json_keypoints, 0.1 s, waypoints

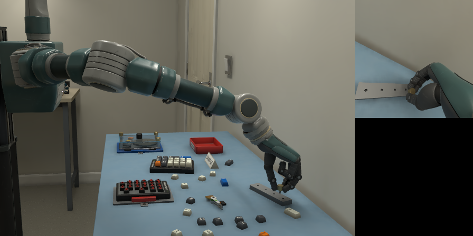R 690 -437 898, 0 1 -100, 98 -17 0, 7, tips 16 35 125, 23 57 125, 6 57 125, -10 43 56, -22 42 51. Base. Camera 297 -1285 1246, 15 97 -20, 99 -15 1
{"arm": {"points": [690.1, -437.3, 1017.9, 676.9, -434.2, 897.9, 703.8, -438.9, 897.9], "thumb": [16.2, 34.8, 124.9], "index": [23.3, 57.0, 125.1], "middle": [6.2, 57.3, 125.3], "ring": [-9.8, 43.1, 55.8], "little": [-22.0, 42.1, 50.6]}, "base": [0.0, 0.0, 0.000]}

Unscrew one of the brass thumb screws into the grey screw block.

{"arm": {"points": [691.3, -437.2, 1017.3, 681.6, -434.8, 897.3, 701.3, -438.3, 897.3], "thumb": [16.7, 49.7, 119.7], "index": [22.0, 50.4, 122.6], "middle": [5.7, 49.4, 121.2], "ring": [-9.9, 42.5, 55.6], "little": [-20.9, 40.4, 52.1]}, "base": [-0.1, -0.7, 0.000]}
